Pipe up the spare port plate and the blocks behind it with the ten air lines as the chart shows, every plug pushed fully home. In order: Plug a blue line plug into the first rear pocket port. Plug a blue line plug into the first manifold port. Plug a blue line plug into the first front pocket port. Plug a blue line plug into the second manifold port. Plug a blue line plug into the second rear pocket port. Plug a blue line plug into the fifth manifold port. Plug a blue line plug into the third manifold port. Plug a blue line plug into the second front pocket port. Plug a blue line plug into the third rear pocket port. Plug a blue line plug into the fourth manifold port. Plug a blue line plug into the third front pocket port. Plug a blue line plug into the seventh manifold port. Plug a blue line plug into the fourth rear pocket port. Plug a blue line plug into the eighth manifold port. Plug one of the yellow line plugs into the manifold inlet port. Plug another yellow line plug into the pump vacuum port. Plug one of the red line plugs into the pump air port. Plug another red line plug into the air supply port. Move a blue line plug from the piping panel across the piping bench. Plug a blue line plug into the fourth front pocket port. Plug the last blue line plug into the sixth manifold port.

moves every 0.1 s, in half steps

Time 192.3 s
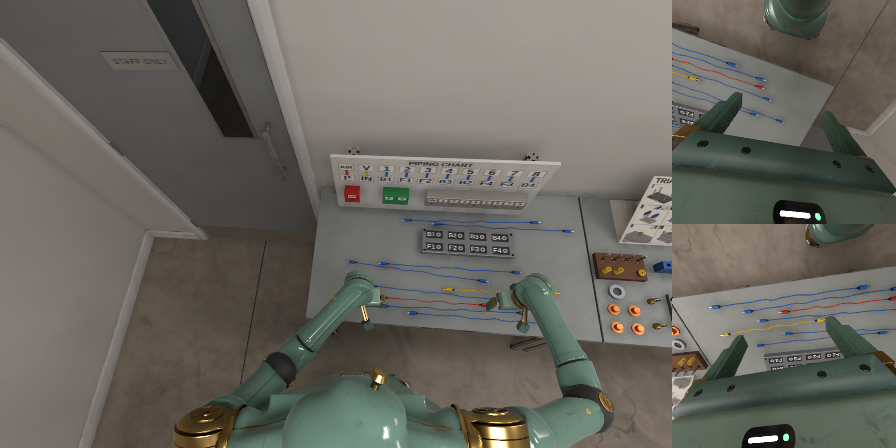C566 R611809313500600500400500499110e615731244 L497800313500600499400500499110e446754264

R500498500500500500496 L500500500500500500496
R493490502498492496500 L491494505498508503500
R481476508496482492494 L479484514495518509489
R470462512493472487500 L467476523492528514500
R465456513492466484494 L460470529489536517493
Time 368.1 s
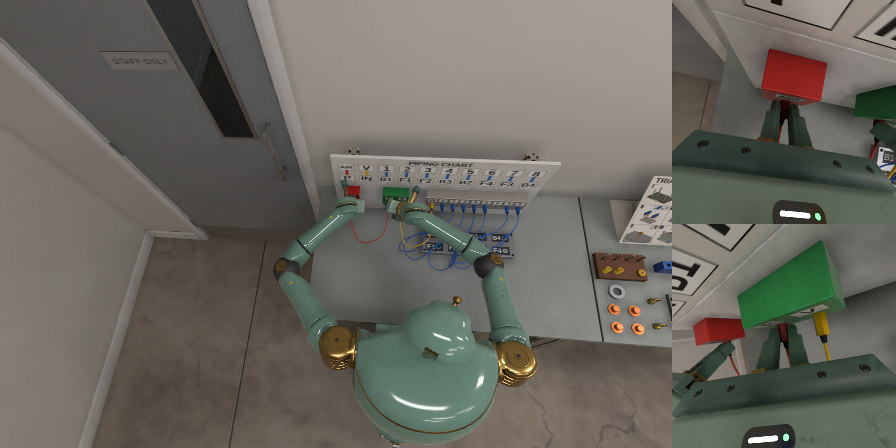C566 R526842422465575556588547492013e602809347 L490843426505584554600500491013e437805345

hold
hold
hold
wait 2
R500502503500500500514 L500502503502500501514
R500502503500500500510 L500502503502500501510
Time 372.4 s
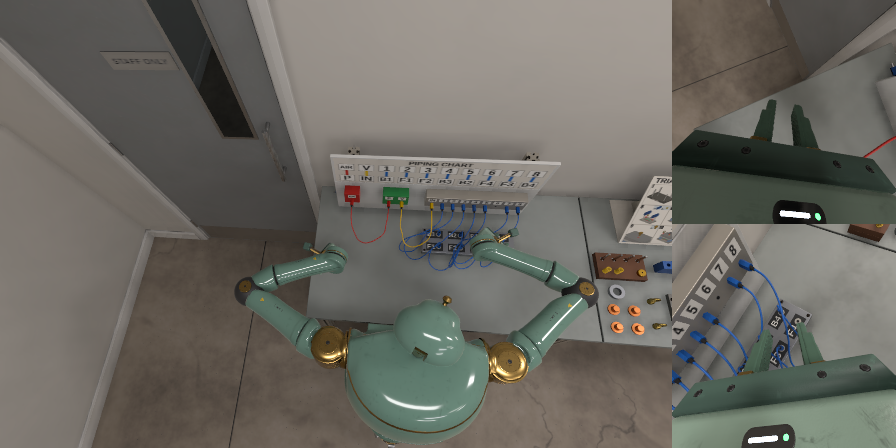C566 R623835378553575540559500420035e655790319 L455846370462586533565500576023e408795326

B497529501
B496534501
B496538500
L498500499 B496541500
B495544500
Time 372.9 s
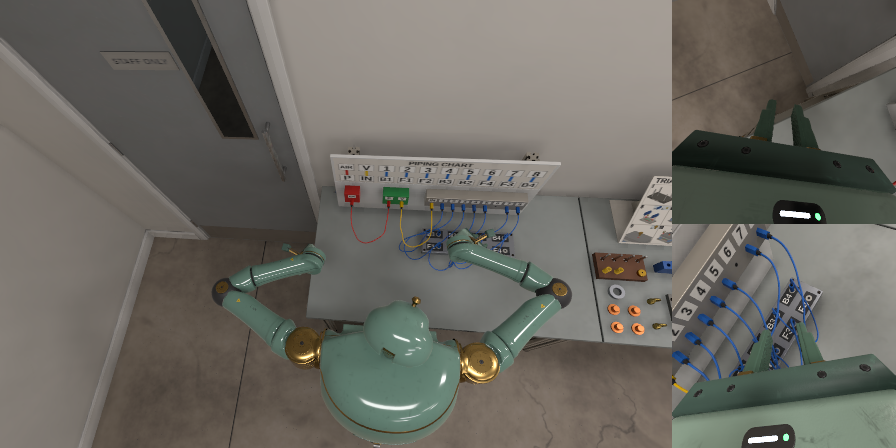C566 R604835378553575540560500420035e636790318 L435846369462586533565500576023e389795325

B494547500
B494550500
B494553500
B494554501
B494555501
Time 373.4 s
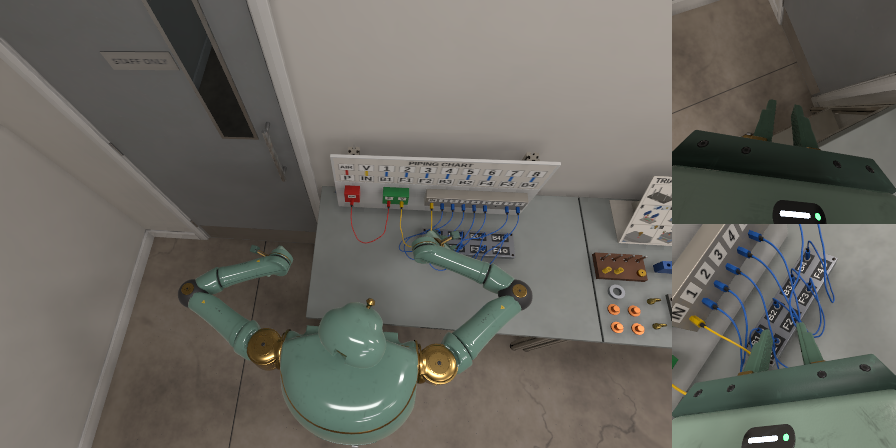C566 R576835378553575540560500420035e608790318 L407846368462586533565500576023e361795324

B494557500
B494558500
B494558500
B493557500
B493556501
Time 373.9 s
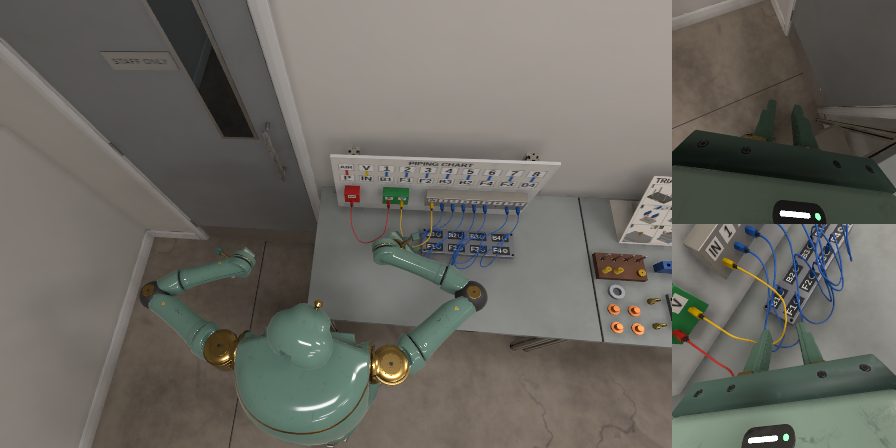C566 R544835377553575540560500420035e577790317 L375846368462586533565500576023e329795324

B494556501
B494555500
B494553500
B494551500
B495549500
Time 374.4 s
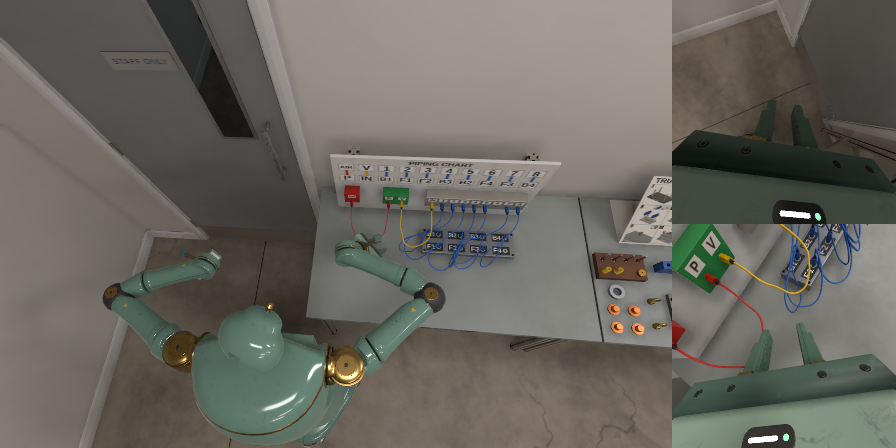C566 R514835376553575540560500420035e547790317 L346846367462586533565500576023e299795323

B495546500
B495542501
B496539501
B496536500
B496532500
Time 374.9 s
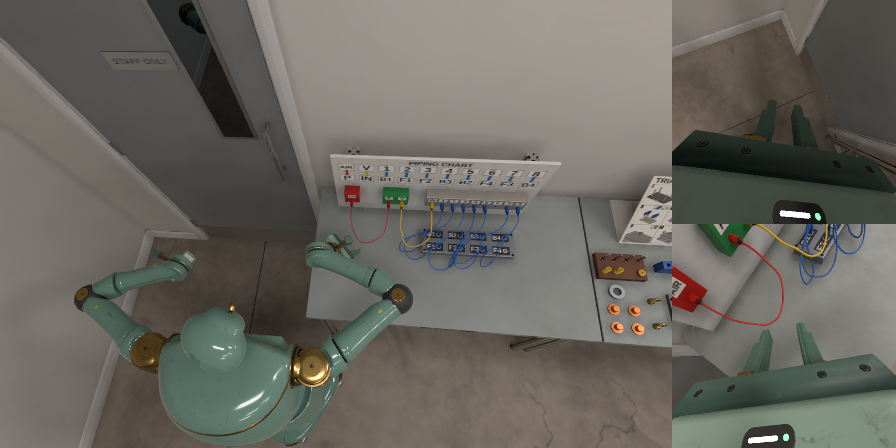C566 R491835376553575540560500420035e524790316 L323846366462586533564500576023e276795322

B497527500
B498522500
B498518500
B498514500
B499509500
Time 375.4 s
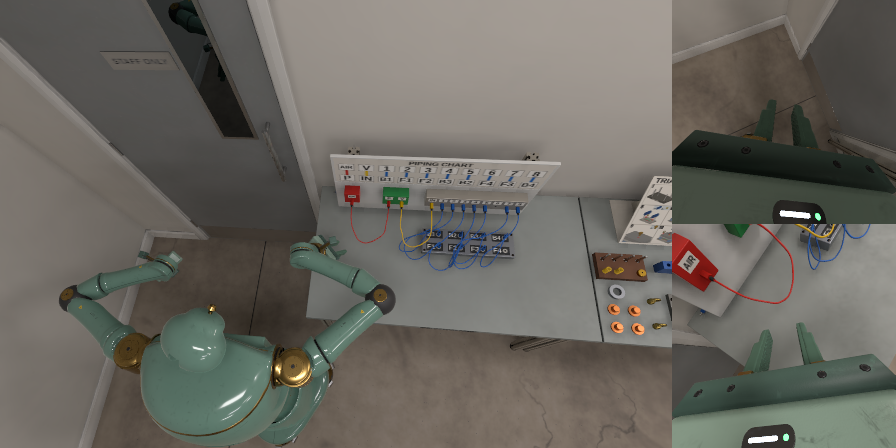C566 R479835376553575540560500420035e512790316 L311846366462586533564500576023e265795322

hold
B501502500
B504504500
B507506500
B511509500
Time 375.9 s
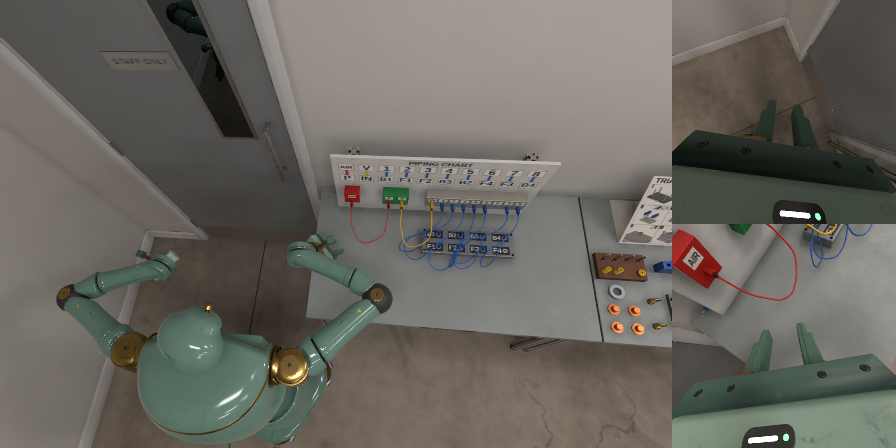C566 R477835377553575540560500420035e510790318 L309846368462586533564500576023e262795324

B514511500
B517514500
B520516500
B522518500
B523520500
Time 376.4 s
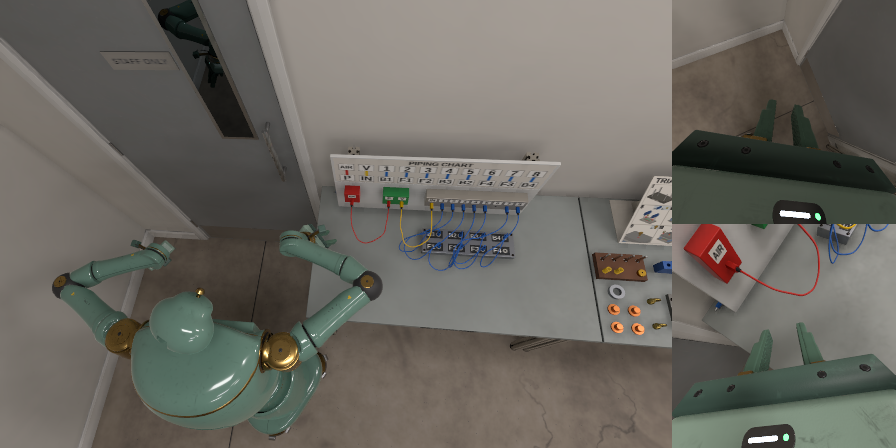C566 R470835388553575540560500420035e503790328 L301846378462586533564500576023e255795334

B525521500
B526522500
B527523500
B528523500
B528523500
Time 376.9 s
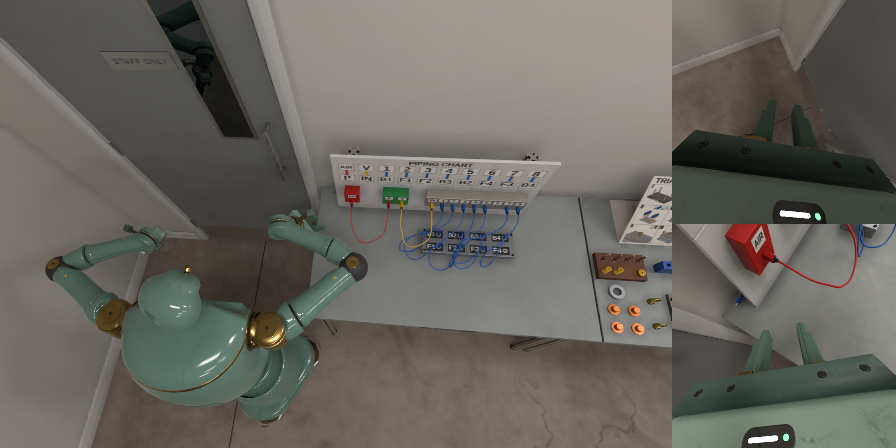C566 R459835403553575540560500420035e492790344 L291846394462586533564500576023e244795350

B526523500
B525522500
B524520500
B522519500
B520517500
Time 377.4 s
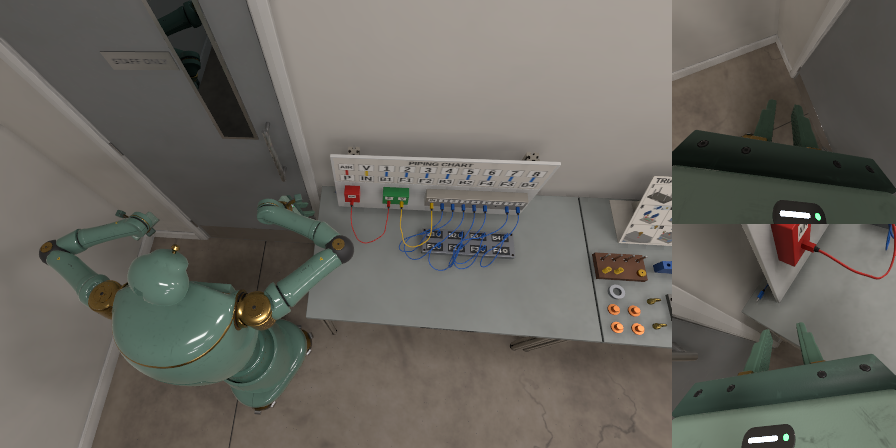C566 R449835418553575540560500420035e481790358 L280846408462586533564500576023e234795364

B518515500
B515512500
B512510500
B508507500
B505504500
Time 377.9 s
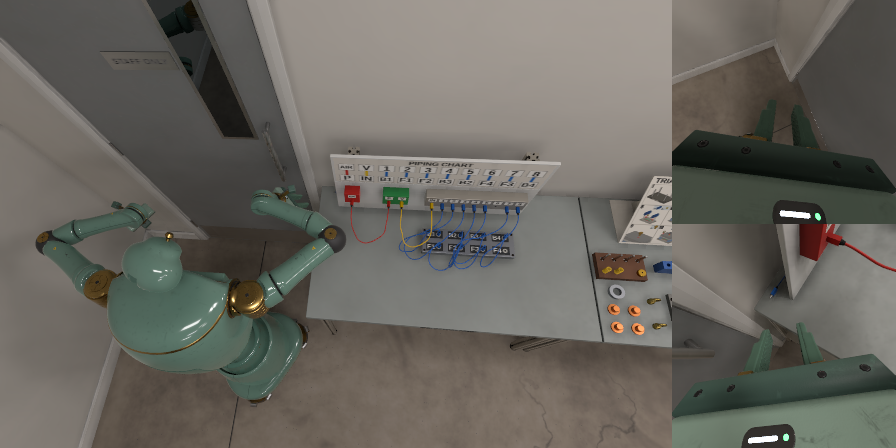C566 R443835426553575540560500420035e476790366 L275846416462586533564500576023e229795372

hold
hold
hold
hold
hold
hold
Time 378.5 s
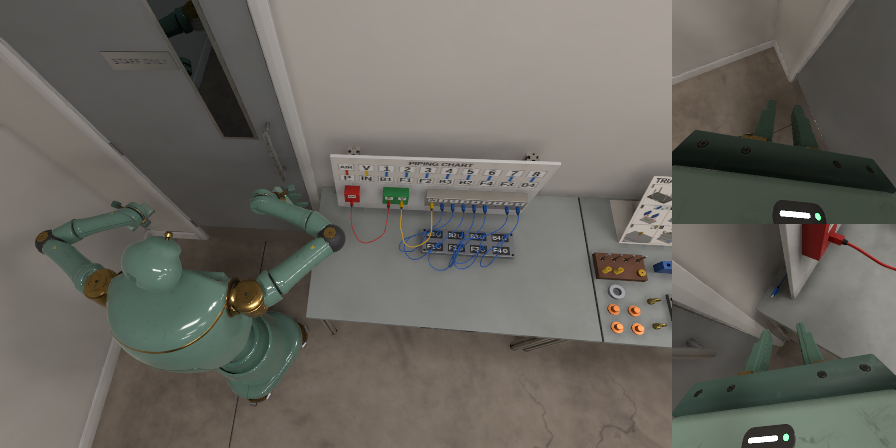C566 R443835426553575540560500420035e475790367 L274846417462586533564500576023e228795373

hold
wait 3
R510514513501504498500
R520530526502506497500
R529544538502508497500
R535550543502510497500
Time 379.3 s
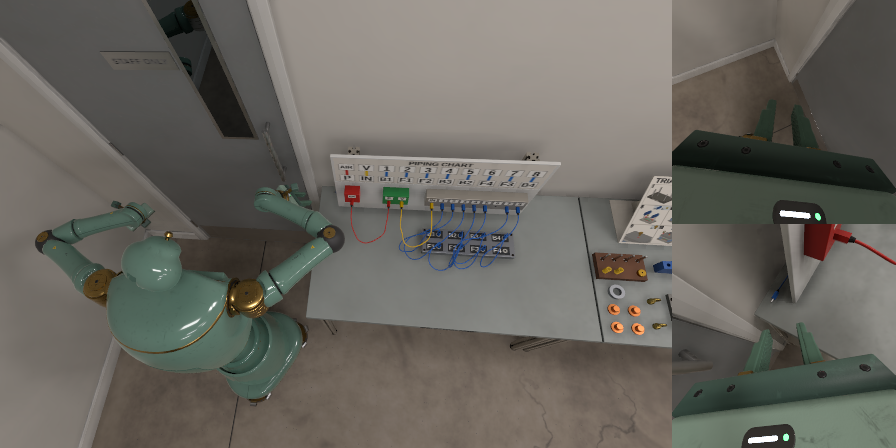C566 R447841432556573538556500417035e474794368 L274846417462586533564500576023e228795372

R537554544504510495500
R536554545505510494500
R537554547505512494500
R537554547504512495500
R536554545504510495500
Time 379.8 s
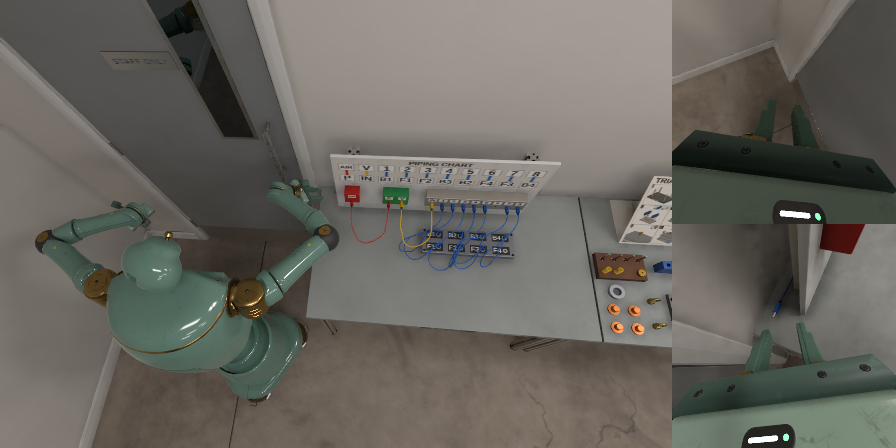C566 R457856444564570533546499411035e469803373 L274846417462586533564500576023e228795372

R534552544504508495500
R529540535504508495500
R519528525502506497500
R511516516
R505508506
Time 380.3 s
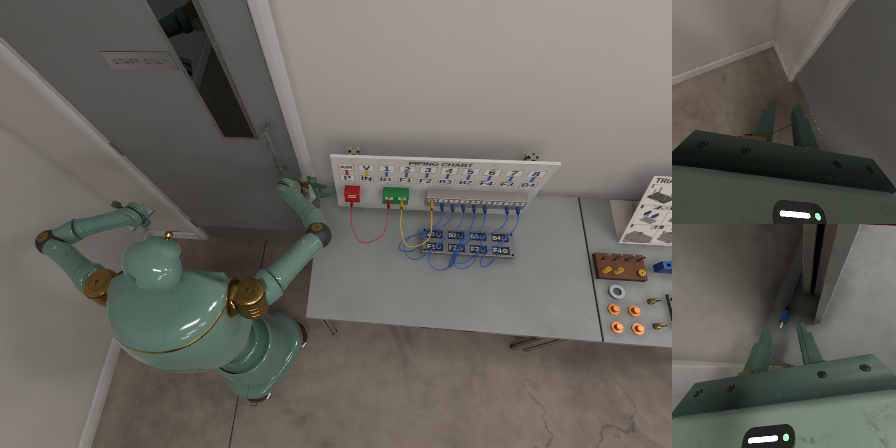C566 R464866453568567529540499408035e462809377 L274846417462586533564500576023e228795372

hold
hold
hold
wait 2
R516506505
R533514513503500500497
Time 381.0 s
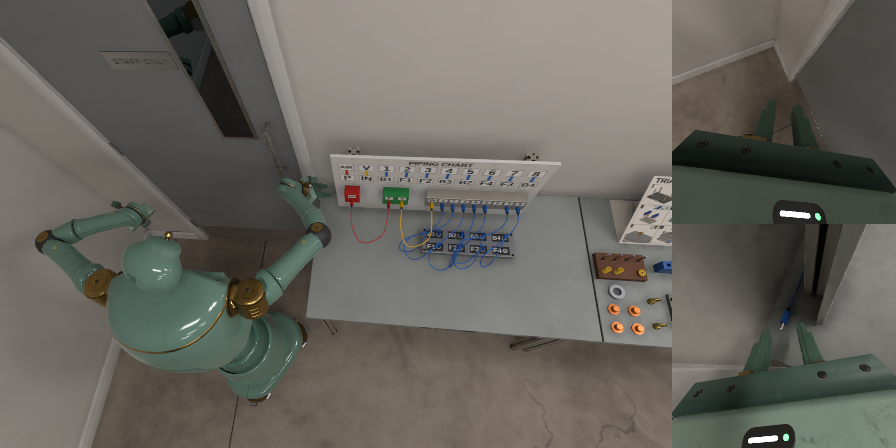C566 R465867454568567530540500408035e462809377 L274846417462586533564500576023e228795372

R547522518
R553528520
R541530516
R521526509
R508514503
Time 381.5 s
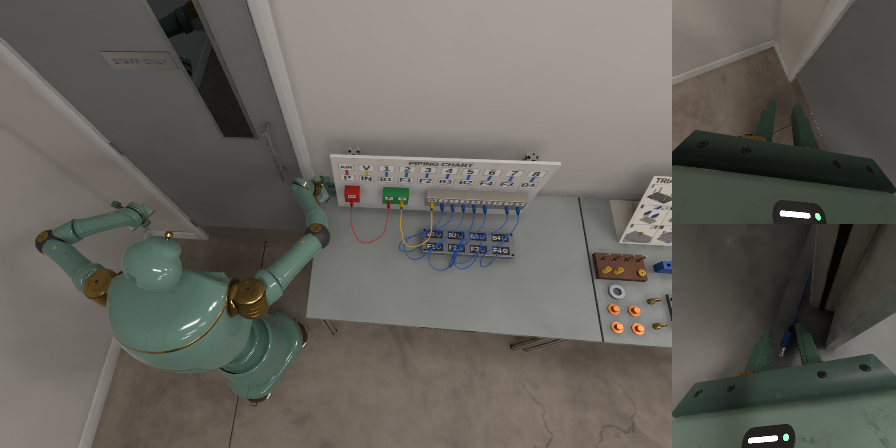C566 R476874458568567530540500408032e461812377 L274846417462586533564500576023e228795372

hold
hold
R501500498
R501504498
R498508499500498500500
R498508499
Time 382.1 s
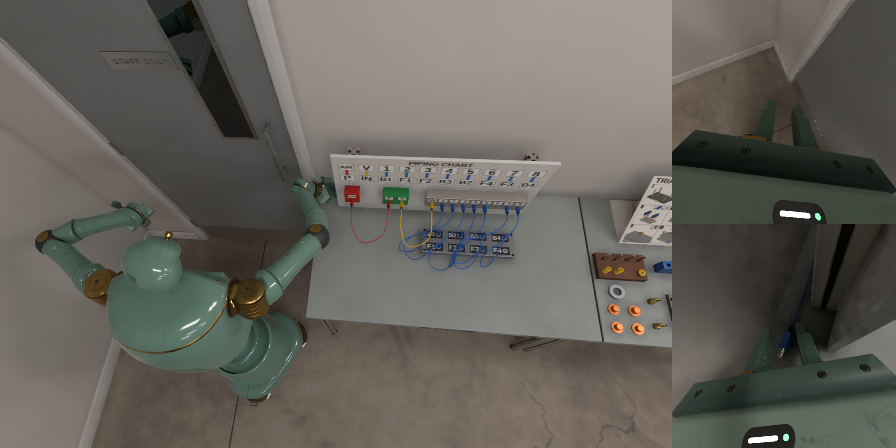C566 R476876458568567531541501409032e460813377 L274846417462586533564500576023e228795372

R500508497
R501508498
R500508500
R500508500
R500500500
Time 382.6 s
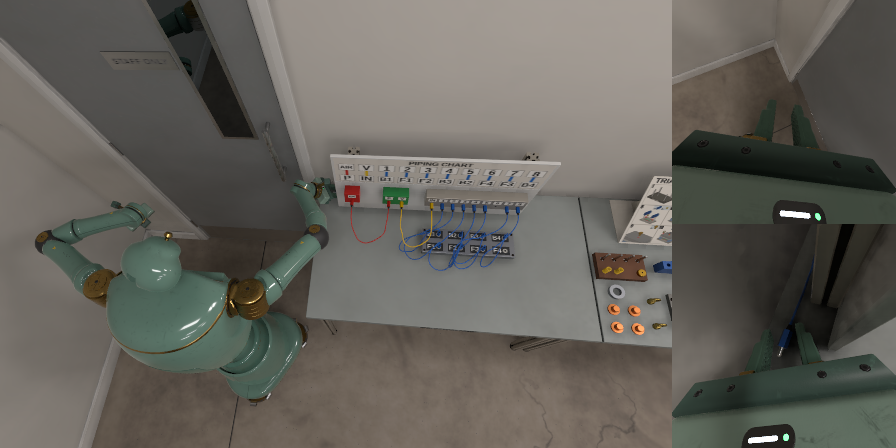C566 R476877458568566531541500409032e460813377 L274846416462586533564500576023e228795372

hold
hold
hold
hold
hold
R500498500500500500468
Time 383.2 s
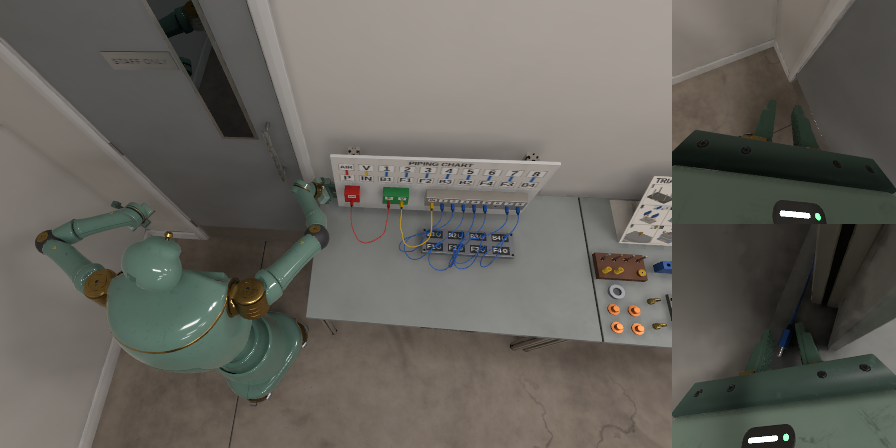C566 R476877458568567531541500409032e460813377 L274846417462586533564500576023e228795372

R497498498
R483492489
R469486478499500502500
R459480471499498502500
R454480467500494500500
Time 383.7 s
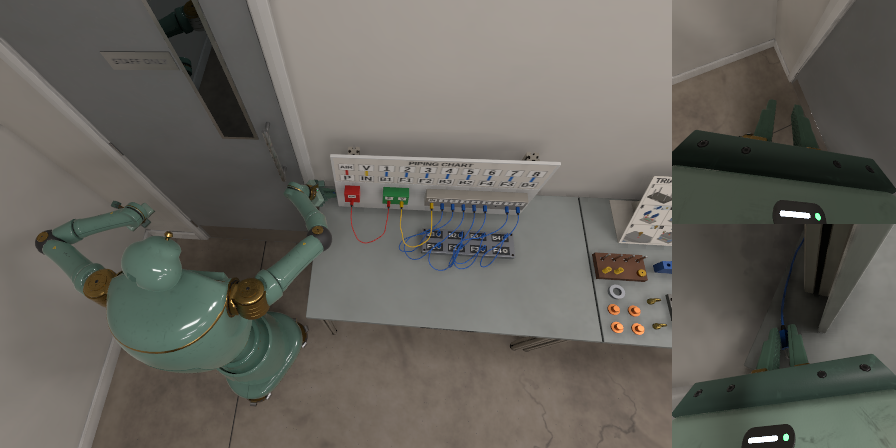C566 R469874453567567532543500410013e462812376 L274846417462586533564500576023e228795372

R449482461499488502500
R444486452496482502500
R442486448496476502500
R440488446499474502500
R438488447498472503500
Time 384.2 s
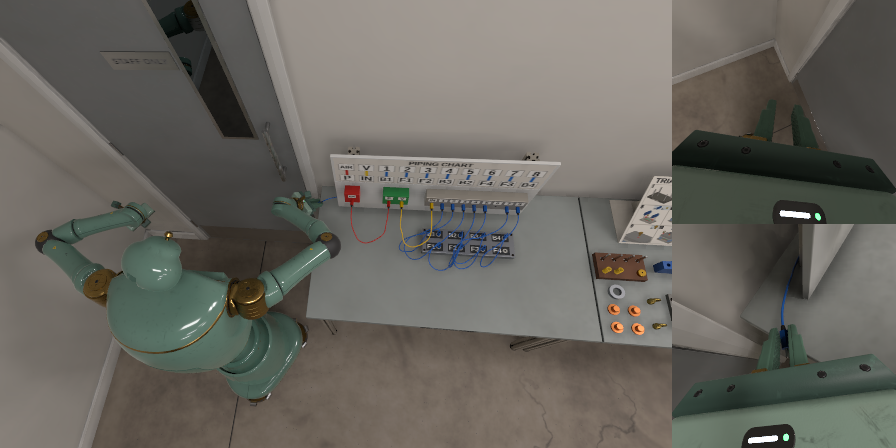C566 R453870440558569544560500420013e470811368 L274846417462586533564500576023e228795372

R435488450498470503500
R431488455497466500500e514492485
R428490459497464500500e509492492
R423492466496460502500
R420492469496458502500
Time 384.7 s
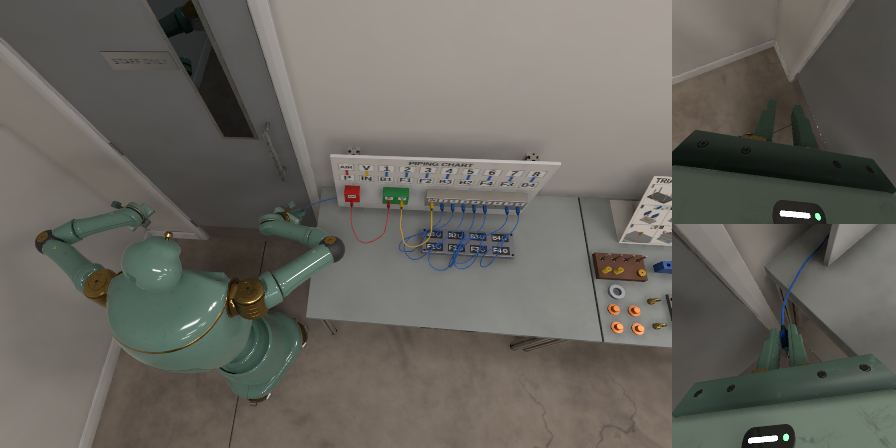C566 R433867429540571559584499445013e474810365 L274846417462586533564500576023e228795372

R420492469498458503500
R418492469498456503500
R418492469499456502500
R418492469499456502500
R417492466496456502500
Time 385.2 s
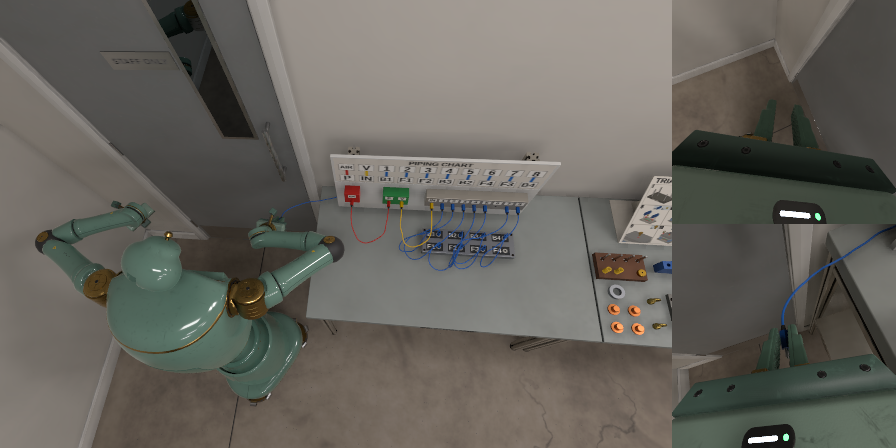C566 R411865420512572568598499483013e473811365 L274846417462586533564500576023e228795372

R420492466496458502500e492496514
R431494472499464502500e491496515
R446496478499472502500
R471496488499484502500
hold
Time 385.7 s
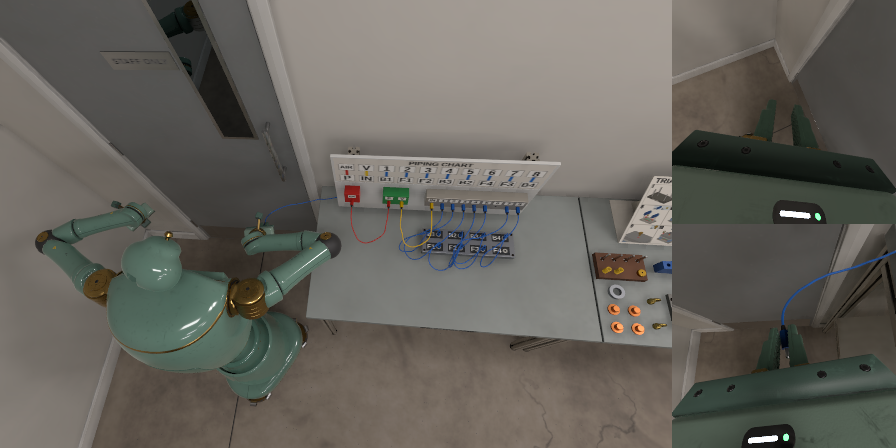C566 R397864415494573568600500508013e471810368 L274846417462586533564500576023e228795373

hold
R500498500
hold
hold
B498498500
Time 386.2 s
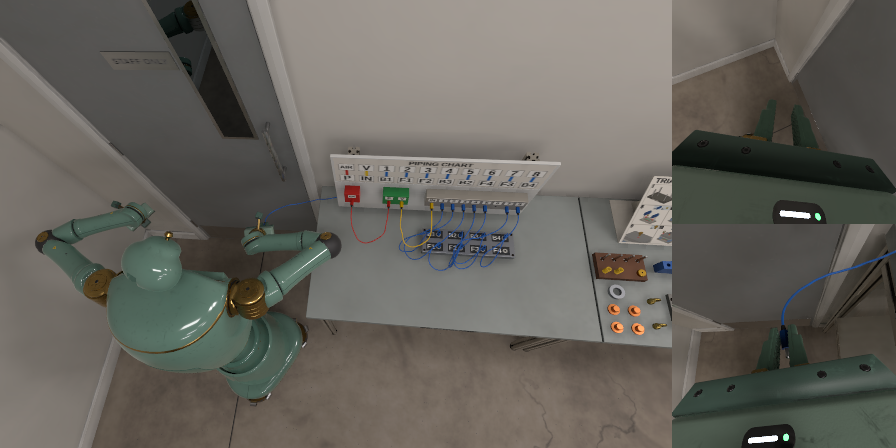C566 R397864415495573568600500508013e471810368 L274846417462586533564500576023e228795373

B495495500
B491493500
B487490500
B484486501
B481482501
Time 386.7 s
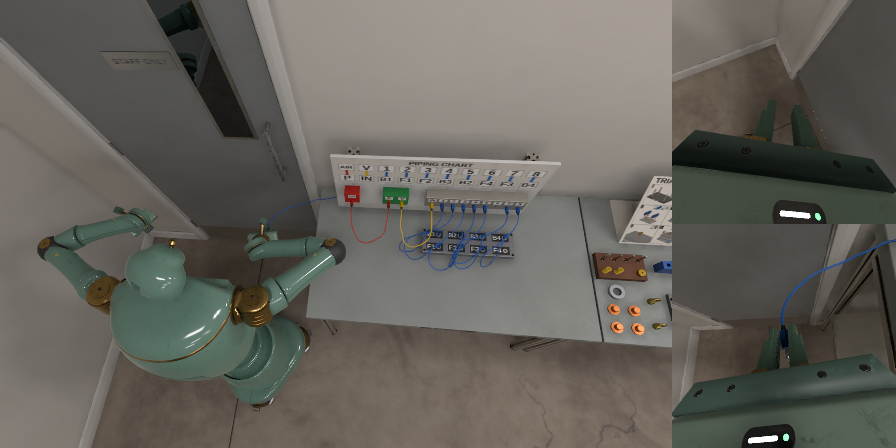C566 R402864408495573568600500508013e475810362 L279846409462586533564500577023e232795366

B477480500
B474478500
B471475501
B468472501
B465470501
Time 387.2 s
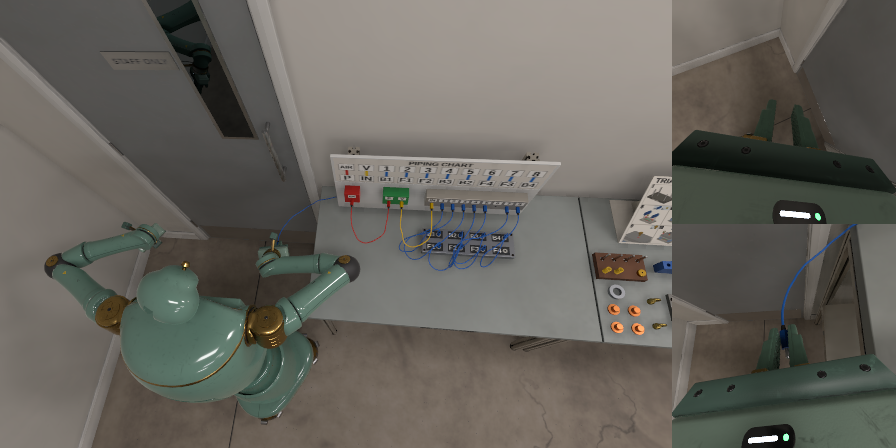C566 R414864391494573568600500508013e487810347 L291846393462586533564500577023e244795350

B463468501
B462467501
B460465501
R501500498 B458464501
B457463501
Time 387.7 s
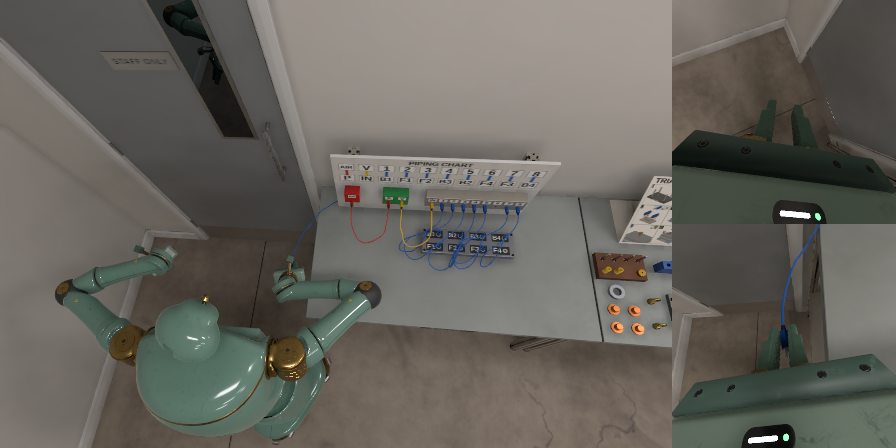C566 R431864368494573568600500509013e503810324 L308846369461586532564500577023e260795327

B456462501
B456462501
B456462501
B457462501
B457463501
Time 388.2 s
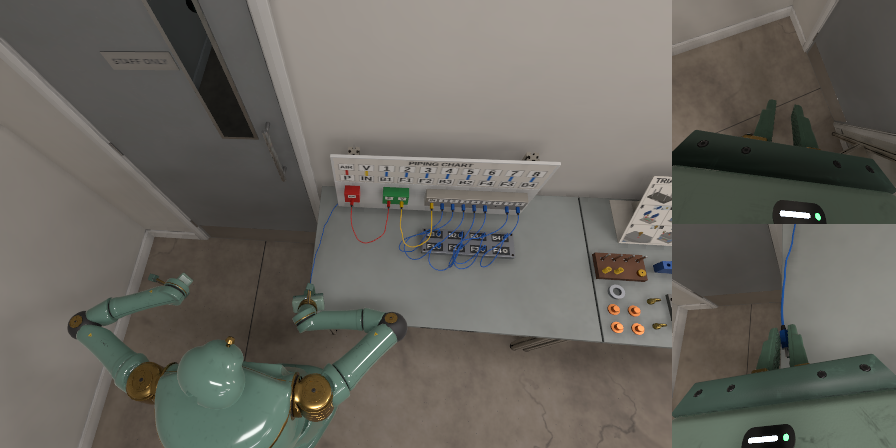C566 R450864342494573568600500509013e522810299 L326846343461586532564500577023e279795301

B458464501
B459464501
B460465501
B462467501
B465470501
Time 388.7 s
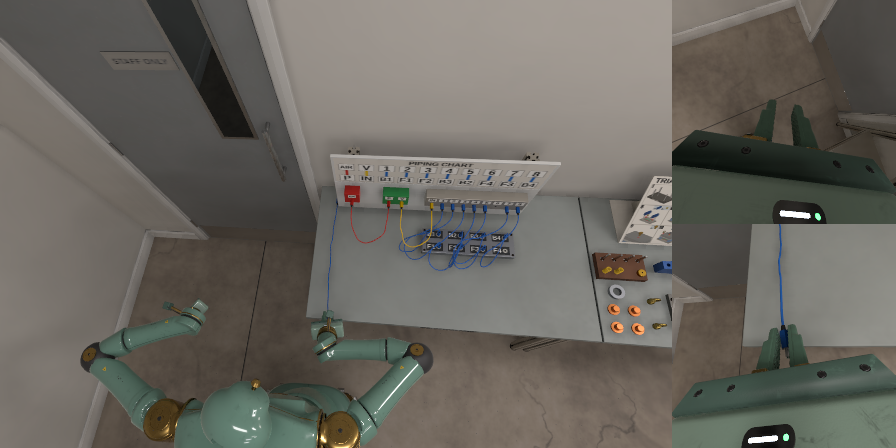C566 R466864319493573568600500509013e539810276 L343846319461586532563500577023e296795277

B467472501
B470473500
B472475500
B475479501
B478482501
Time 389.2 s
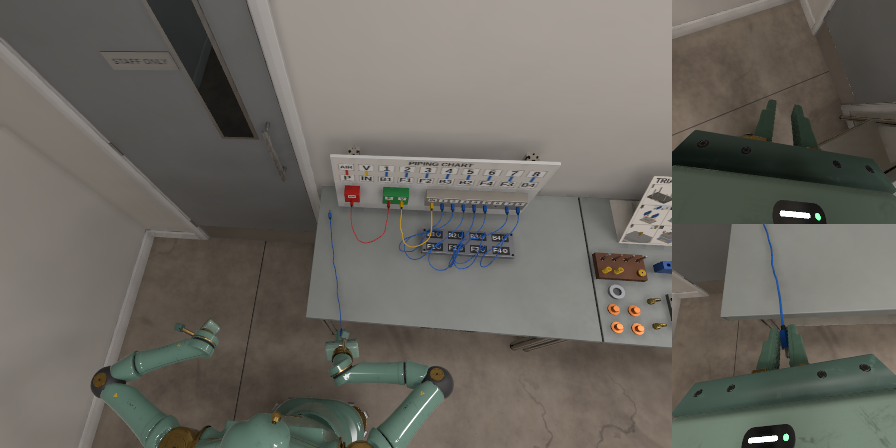C566 R478864303493573568600500510013e552810259 L355845303461586532563500578023e309795259

B482484500
B486487500
B489491500
B493494500
B496497500
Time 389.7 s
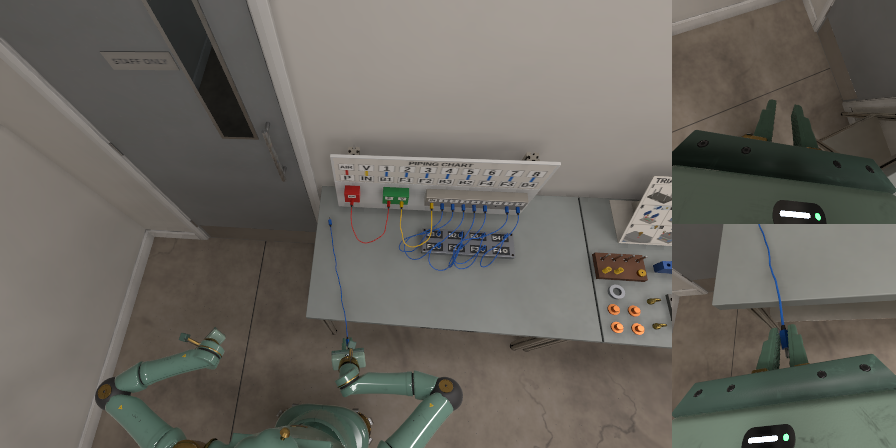C566 R483864296493573568600500510012e557810251 L360846296461586532563500578023e315795252

hold
hold
R501500498500488500500
R501502498502472501500
R502502497503460502500
